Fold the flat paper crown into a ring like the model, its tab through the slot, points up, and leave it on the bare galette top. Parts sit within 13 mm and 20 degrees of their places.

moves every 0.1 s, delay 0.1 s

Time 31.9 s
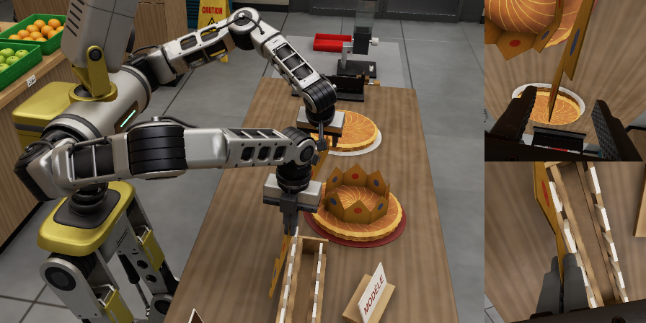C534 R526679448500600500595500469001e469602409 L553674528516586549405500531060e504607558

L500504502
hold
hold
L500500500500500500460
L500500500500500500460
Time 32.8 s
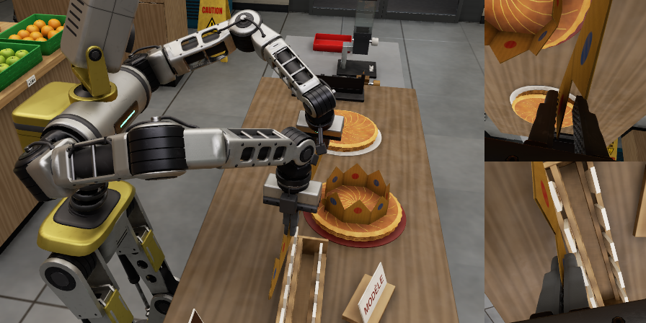C534 R526679447500600500595500469001e469602409 L553677530516586549405500531001e504608559

hold
L499500500
L498500500
L498500501
hold
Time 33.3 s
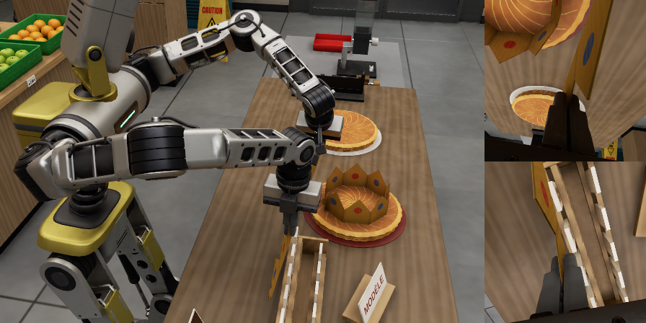C534 R526679447500600500595500469001e469602409 L553677530516586549405500531001e504608559

L499499500
hold
L500500500
hold
R497500501500502500500 L501500499500499500500
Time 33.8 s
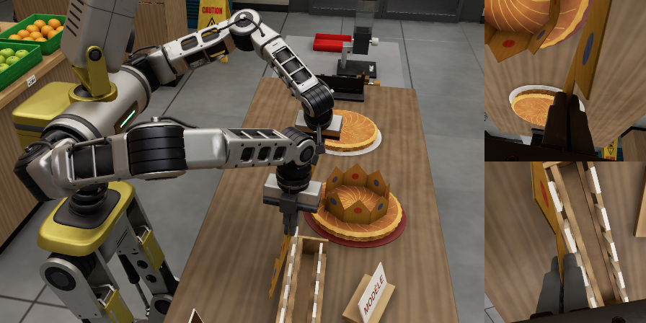C534 R526679448500600500595500469001e469602409 L552677530516586549405500531001e504608559

R491500503500504500500 L502500499500496500500
R485500506500507500500 L503500497500493500500
R480500509500510500500 L503500496500490500500e502502487
R477500512500512501500 L502500494500489500500e503503485
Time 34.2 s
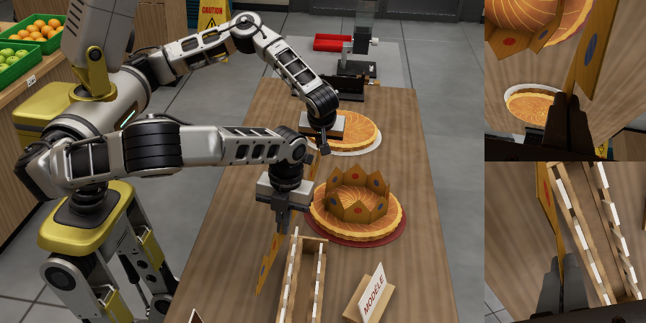C534 R521679449500600500592500461001e467600409 L554677529512586550403500523001e505609557

R477500513500513501500 L501500493500487500500e503505485
R479500513500513500500 L499501494500486500500e503506486
R482500513500514500500 L496500495500486500500e502505489
R487500512500514500500 L490500496500486500500
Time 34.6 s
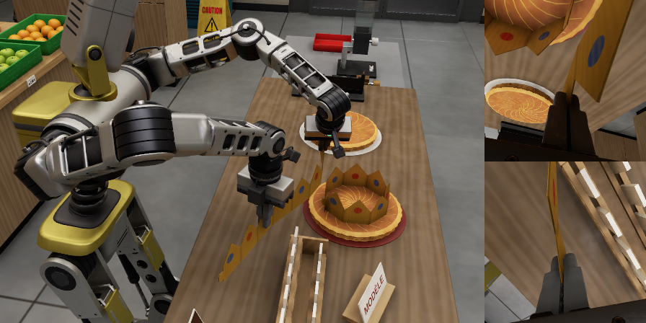C534 R511680455500600500583500444001e464594409 L554677527502586552400500503001e506611551

R492500510500514500500 L486500497500487500500
R498500506500514500500e502501502 L481500500500487500500
R502500503500514500500e503505499 L477500504500486500500
R506500500500513500500 L474500506500486500500
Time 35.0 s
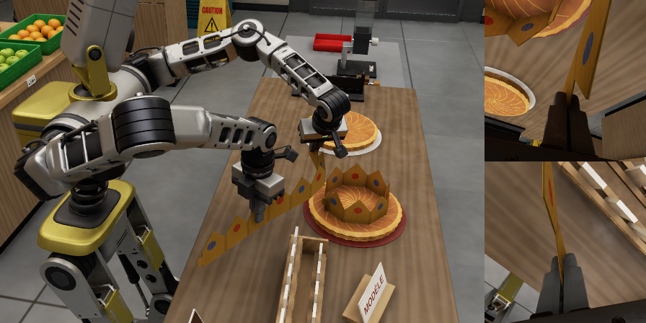C534 R509680459500600500566500425001e464593411 L545677526490586550402500480001e506611552

R509500499500512500500 L473500507500487501500
R508500502500512500500 L476500503500488501500
R504500508500511500500 L481499496500489500500e498496503
R502500510500510500500 L484499493500489500500e498496500
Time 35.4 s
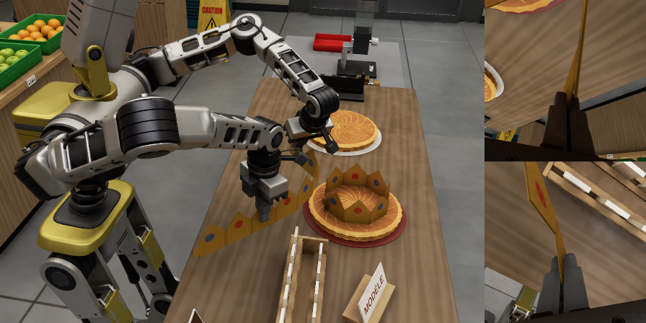C534 R512679459500600500553500415001e465593413 L536677528481586548407500464001e505610557

R503500508500510500500 L484500495500490500500
R507500504500510500500 L480500500500490500500
R512500500500511500500 L475500504500489500500
R513500500500512500500 L473500503500487501500
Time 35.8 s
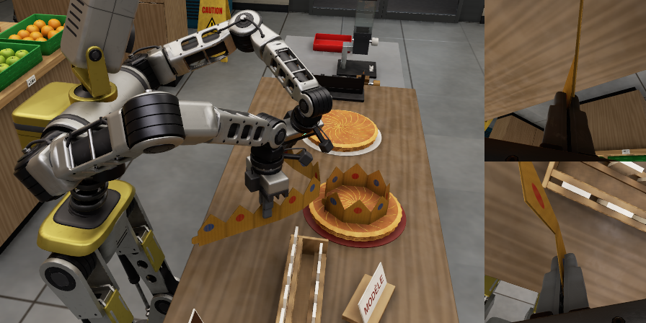C534 R514679462500600500540500408001e467593416 L527677526474586545414501449001e504608559

R511500505500514500500e507507506 L473500499500486501500
R508500510500515500500e507507506 L476500495500486500500
R504500511500514500500 L482500492500486500500
R499500511500514500500 L488500491500486500500
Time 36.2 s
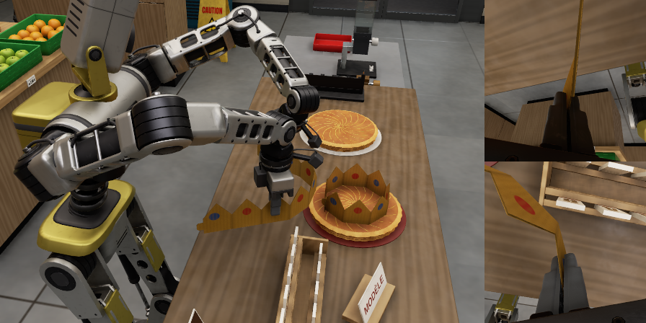C534 R518679465500600500517500401001e470596420 L515677525464586537428500430001e503607565

R497500511500513500500 L492500491499487500500e499498500
R491500505500512500500 L499500497499488500500
R483500497500511500500 L509500505500489500500
R479500490500509501500 L515500511500491500500
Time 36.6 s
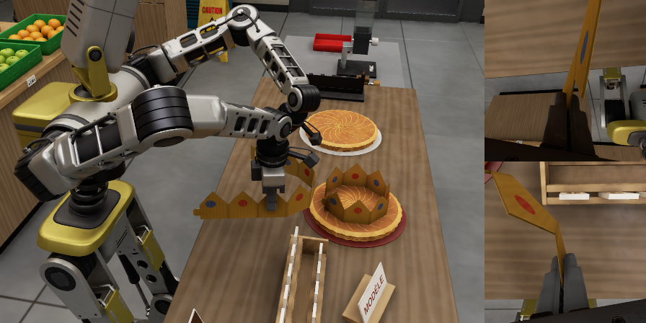C534 R514679467500600500498500400001e468593421 L515677524458586529443500418001e503607566

R479500487500506501500 L517500514500494500500
R481500488500502500500e490495483 L517500512
R484500492500498500500e494500484 L517500507500502500500
R488500496500494500500e497502488 L516500503500507500500
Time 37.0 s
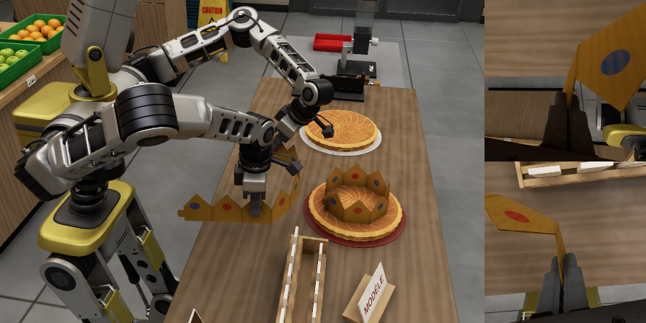C534 R507679463500600500493500400001e464590417 L522677528456586527447500415001e503609568

R492500498500489500500 L516501500500511500500
R497500497500485500500 L515500500500514500500
R502500495500483500500 L512500502500517500500
R508500493500482500500 L509500503500518500500
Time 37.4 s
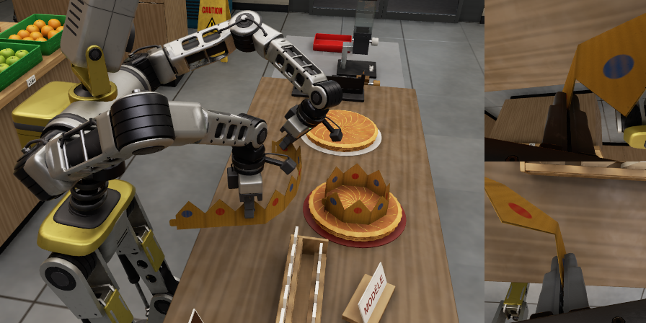C534 R504679461500600500511500401001e463591412 L528677529462586535433500426001e504610563

R512500492500482500500 L507500504500519500500
R513500492500482500500 L506500503500518500500e499495496
R513500492500483500500 L506500502500517500500
R510500494500488500500 L505500502500512500500
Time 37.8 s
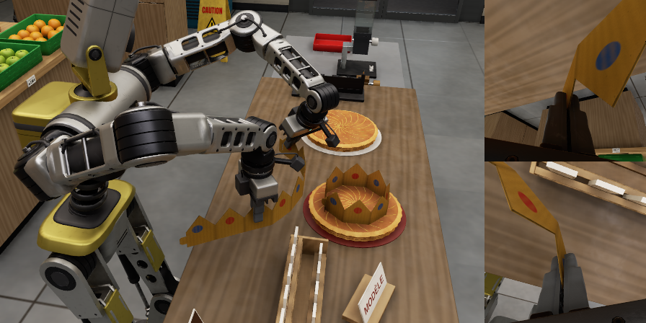C534 R509679458500600500538500407001e465595409 L532677530473586544415500448001e505609561

R505500498500494500500 L503500501500506500500
R501500500
hold
hold
hold
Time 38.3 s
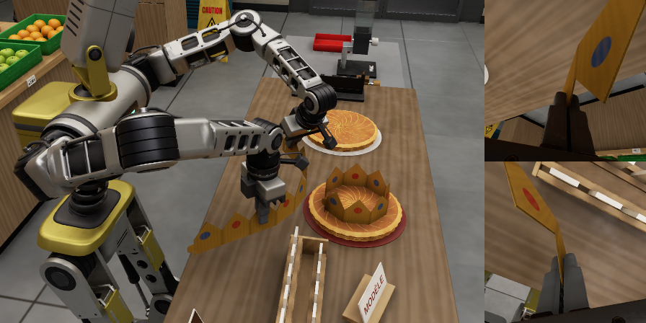C534 R511679457500600500546500411001e465597408 L533677531477586546411500455001e504609561

R500500500500501500519
R498500499 L500500500500499499500
R493500497
R486500493
R476500488
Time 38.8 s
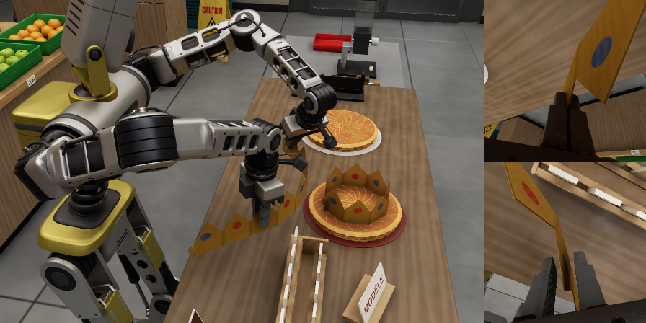C534 R509679456500600500545500411020e463596406 L533677531477586546411501454001e504608561

R468500484
R472500486e481491484
R482500491
R491500496
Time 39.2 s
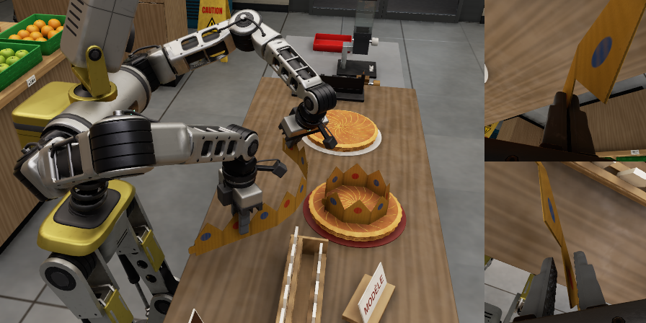C534 R498679450500600500545500411020e457593400 L533677531477586546411501454001e504608561

L500500500
hold
R500500500500500500480
hold
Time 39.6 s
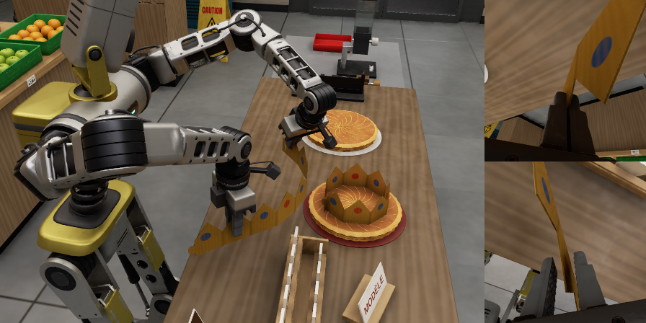C534 R496679449500600500545500411020e455592399 L533677531477586546411501454001e504608561

hold
hold
R501500500 L499500501
R504500497500504500500 L491500505499496500500
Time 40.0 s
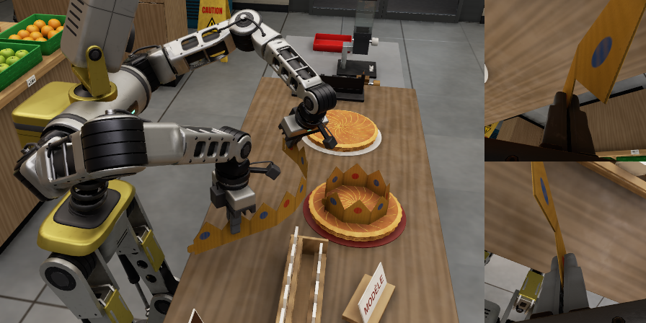C534 R496679449500600500545500411001e456592399 L532677531477586546411501454001e504608561

R507500494500508500500 L483500509499491500500
R511500493500511500500e502506497 L475500510500489500500
R515500494500513500500e505511496 L470500509500488501500
R517500496500513500500e507509500 L469500506500487501500
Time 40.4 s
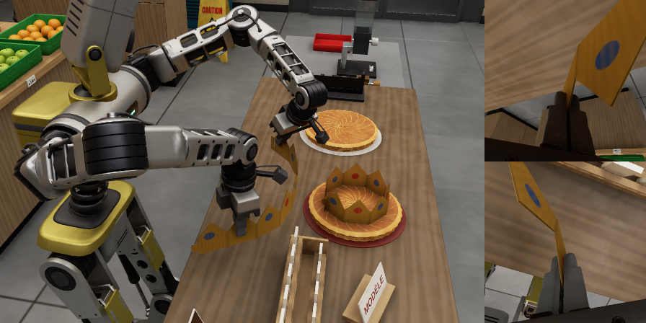C534 R500679447500600500533500406001e456594398 L524677534471586543418501443001e503608567

R518500499500511500500 L470500504499488500500
R516500501500508500500 L476500502499491500500e493495513
R511501501500506500500 L483499500500494501500
R505501499500502500500 L494499499500498501500
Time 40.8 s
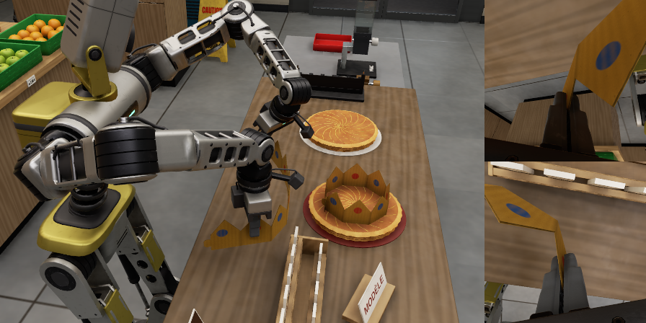C534 R507679447500600500518500402001e459596400 L512677536465586537428500431001e499606575

R499500499500498500500 L504500499500502500500
R491500504500494500500 L515500495499506500500
R485500508500492500500 L523500491499508500500
R482500506500492500500 L526500491500508500500
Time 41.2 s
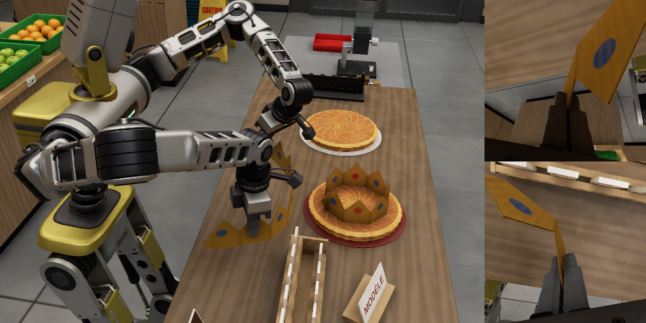C534 R505680448500600500523500403001e459597400 L516677534466586539424500434001e500606573

R483500503500493500500 L524500495500507500500
R489500501 L515500499
R496500500500499500519
R500500500
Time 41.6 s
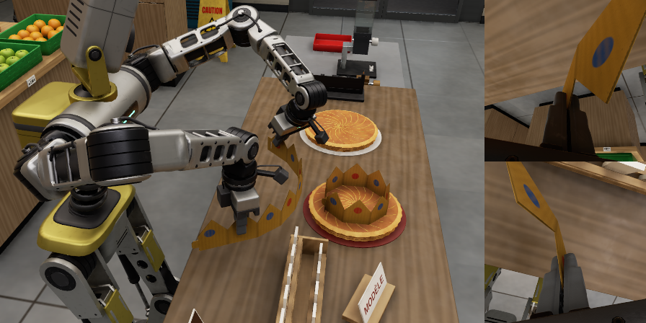C534 R499680449500600500530500405001e457595398 L524677533469586542420500440001e503608567

hold
hold
R499500500
R496499499499500503500
R492499497498500507500
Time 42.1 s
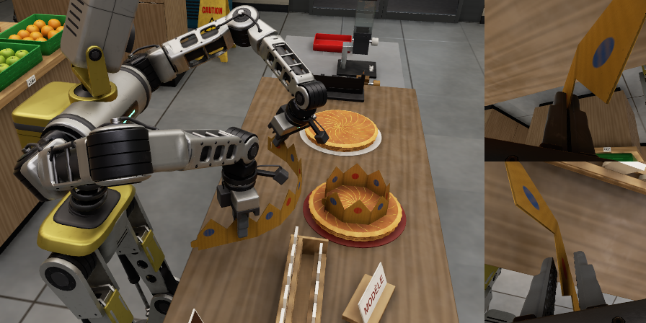C534 R499680449500600500531500405020e457595398 L524677533469586541420500440001e503608567

R486499496496500511500
R480498494495500515500
R478498493494500518500
R477498493494500518500
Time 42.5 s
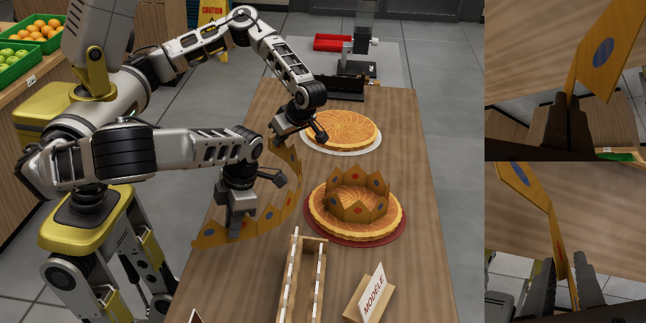C534 R492679447481598494530500405020e460596400 L524677533469586541420500440001e503608567

R478497493494500518500
R479497493495500517500
R484498495496500513500
R490498496497500509500e504500506
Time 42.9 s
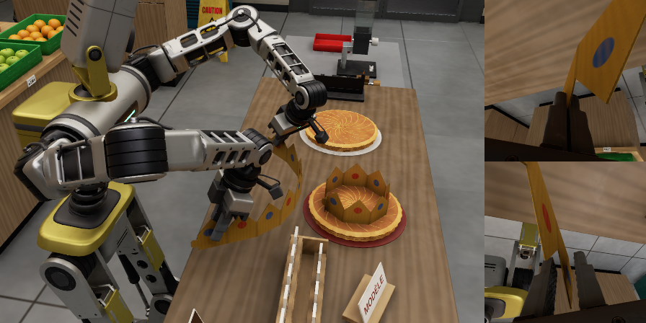C534 R483678444458590487530500405020e462598402 L524677533469586541420500440001e503608567

R494499498
hold
R500500500500500500500
R501500500500500500480
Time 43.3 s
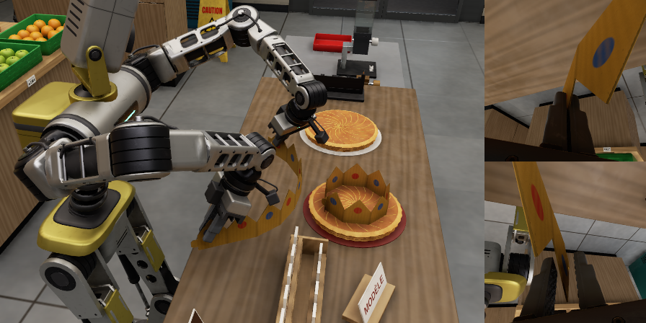C534 R480677443451586484530500405020e463598404 L524677533469586541420500440001e503608567

hold
hold
hold
hold
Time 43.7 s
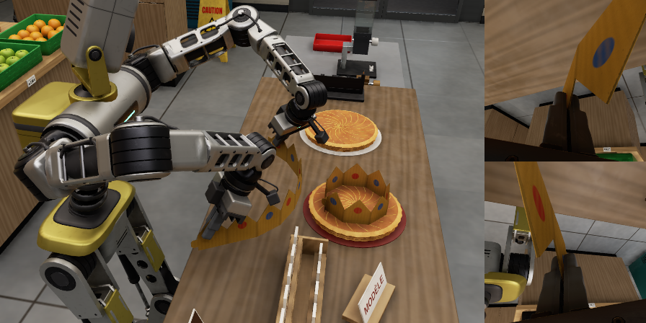C534 R481677443451586484530500405001e463598404 L524677533469586541420500440001e503608567

hold
R502500497500503500500 L495500504500498500500
R504500493500507500500 L488500509500494500500e495497513
R508500492500509500500e499508491 L481500511500491500500e492495518
R512500494500511500500e501513490 L477500509500489500500e491496520
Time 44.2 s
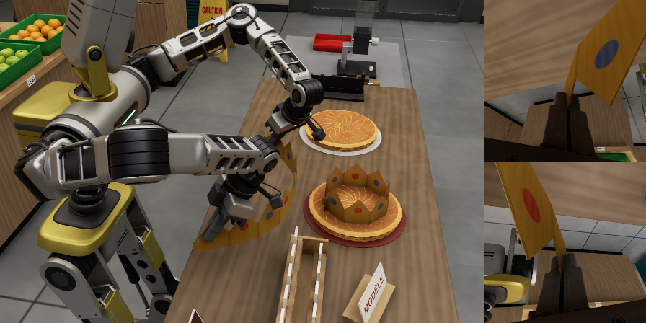C534 R482677441450586488524500403001e463599403 L520677535467586540423500436001e502607570

R514500496500513500500e502512493 L474500508500487500500e491498520
R514500498500515500500 L473500506500485500500e490499521
R512500502500517500500 L475500502499483500500e491500518
R510500505500518500500 L478500498500482500500
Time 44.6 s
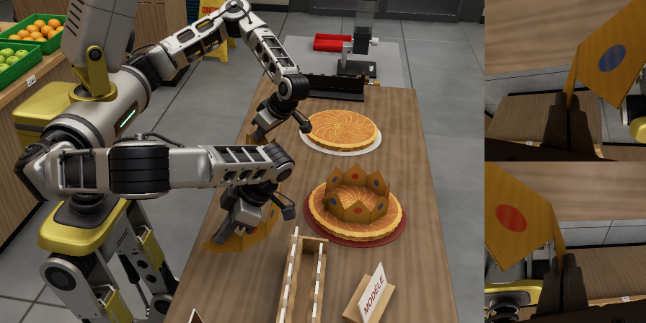C534 R488677440449586498503500400001e463603399 L509677538460586532438500421001e497606579

R507500510500517501500 L482500493500483500500
R504500515500517501500 L487500488500483501500e498505507
R502500519500516500500 L491500484499484500500e501509505
R502500519500515500500 L493500483500484500500
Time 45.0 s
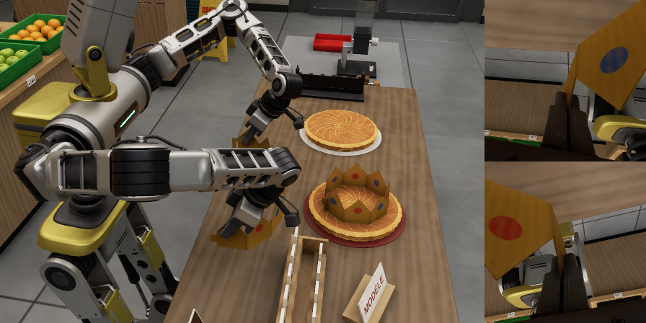C534 R491677446450586513474500403001e464604399 L501677533452586519464500407001e495608584

R501500520500516500500 L496500481500484500500
R501501521500517500500 L498500480500484500500
R501500522500516500500 L499500478500484500500e503505498
R501500523500516500500 L499500477499483500500e504508498
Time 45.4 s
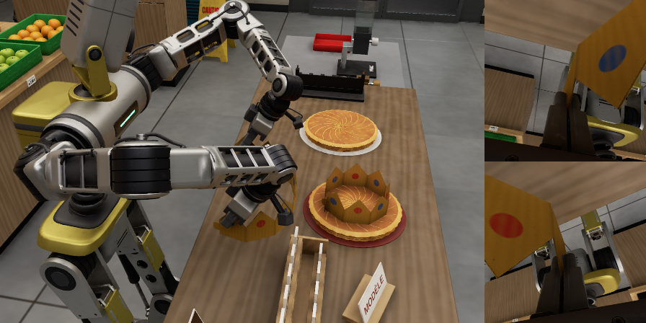C534 R491677454454586524454500411001e464603400 L500677526449586508485500401001e496609583

R502500523500517500500 L499500477499483500500e503506498
R503500521500517500500 L498500478500483500500
R504500518500516500500 L497500481500484500500
R504500516500516500500 L497500483500484500500
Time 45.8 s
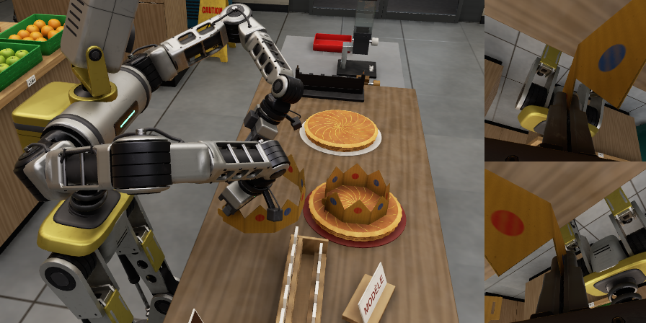C534 R492677465463586535431500428001e464602401 L499677515449586493513500401001e498611582

R505500517500517500500 L497500483500483500500
R505500517500517500500 L497500482500483500500
R506500517500517500500e498491505 L496500483499483499500
R506499516500517499500e498490506 L496500484499483499500
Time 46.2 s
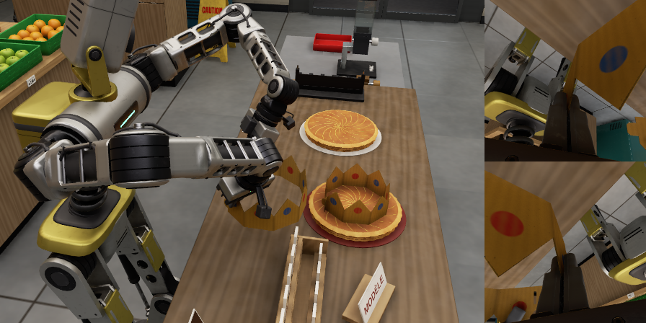C534 R494677471471586543416500445001e463600402 L498677508451586482535500406001e498611582

R505499515500516500500e498491505 L497500485500484500500
R504500513501515500500 L498500486500485500500e500504503
R503500511500513500500 L499500488500487500500
R502500510500512500500 L501500489500488500500
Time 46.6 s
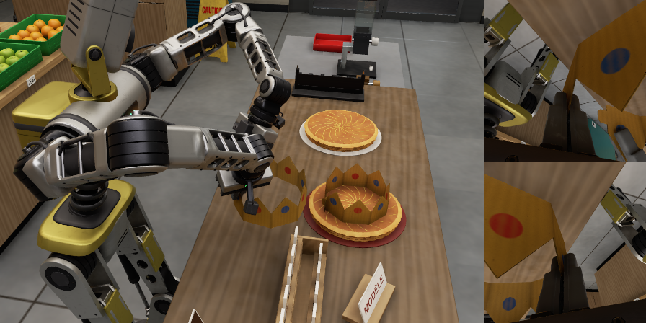C534 R496677477483586549406500467001e463596404 L496677502458586471556500417001e497610583

R500500508500510500500 L502500491500490500500
R498500506500509500500 L503500493500491500500
R498500505500507500500 L503500496500493500500
R498500503500505500500 L503500497500495500500
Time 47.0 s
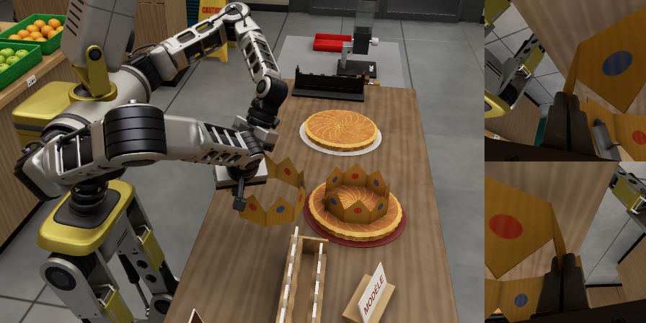C534 R496677481490586550402500482001e461593407 L497677498462586465568500427001e497610583

hold
R499500500
hold
hold
R500499502
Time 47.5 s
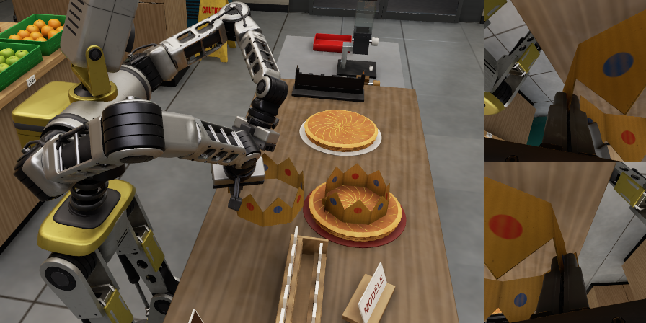C534 R496677481492586551401500485001e461591407 L498677497463586464570500429001e497610583

R499499504
R498500506
R497500508
R498500509
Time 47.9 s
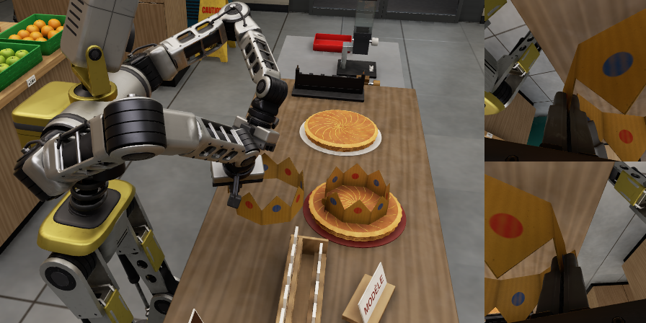C534 R495677483492586551401500485001e461591408 L498677497463586464570500429001e497610583

R498500510
R498500509500501500500
R498500508500503500500
R498500507500505500500
